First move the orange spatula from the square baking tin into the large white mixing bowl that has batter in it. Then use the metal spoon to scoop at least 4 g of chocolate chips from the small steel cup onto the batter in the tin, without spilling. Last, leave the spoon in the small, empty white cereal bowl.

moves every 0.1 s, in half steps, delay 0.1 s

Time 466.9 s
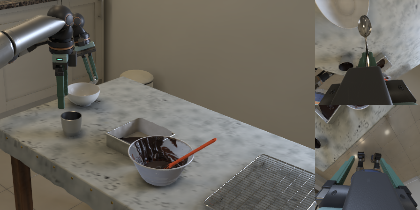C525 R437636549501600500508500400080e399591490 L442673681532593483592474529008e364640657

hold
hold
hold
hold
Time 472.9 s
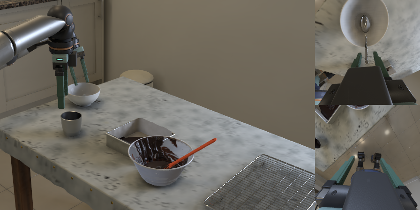C525 R438637549501600500508500400080e399591490 L426679694529592475592480534045e361640658

L482430488
L488452489500500500500
L493476493
L497492498
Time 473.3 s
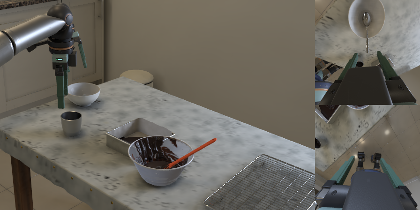C525 R438637549501600500508500400080e399591490 L422666692529592475592480534060e360637658

hold
hold
hold
hold
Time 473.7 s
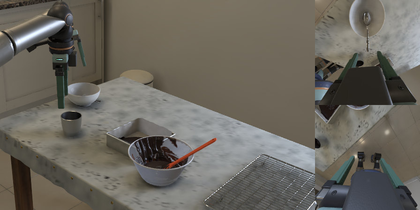C525 R437636549501600500508500400080e399591490 L422666692529592475592480534060e360637658

hold
hold
hold
hold
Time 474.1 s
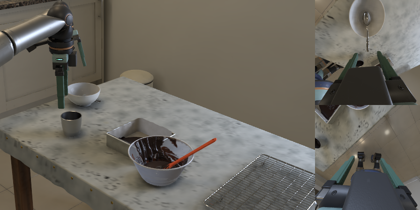C525 R437636549501600500508500400080e399591490 L422666692529592475592480534060e360637658

hold
hold
hold
hold
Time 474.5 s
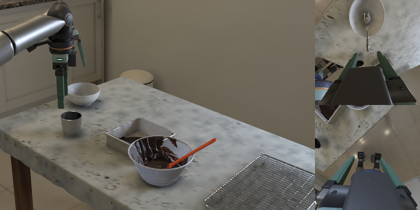C525 R437636549501600500508500400080e399591490 L422666692529592475592480534060e360637658

hold
hold
hold
hold
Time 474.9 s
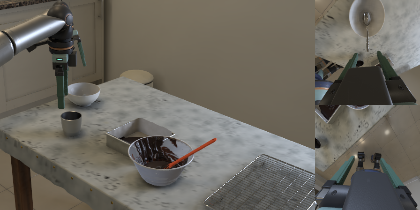C525 R437636549501600500508500400080e399591490 L422666692529592475592480534060e360637658

hold
hold
hold
hold
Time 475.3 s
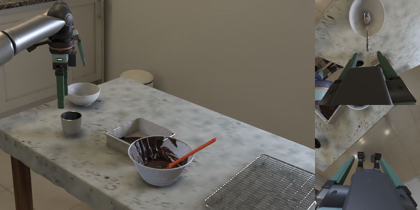C525 R437636549501600500508500400080e399591490 L422666692529592475592480534060e360637658

hold
hold
hold
hold
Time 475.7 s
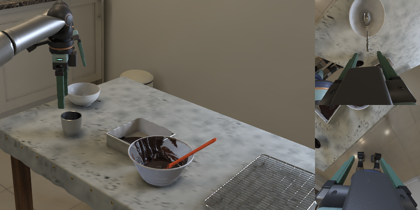C525 R437636549501600500508500400080e399591490 L422666692529592475592480534060e360637658

hold
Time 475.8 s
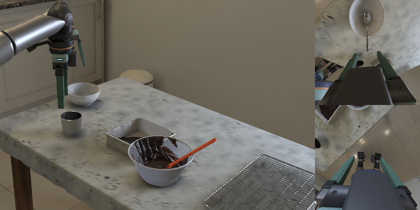C525 R437636549501600500508500400080e399591490 L422666692529592475592480534060e360637658

hold
hold
hold
hold
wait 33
done
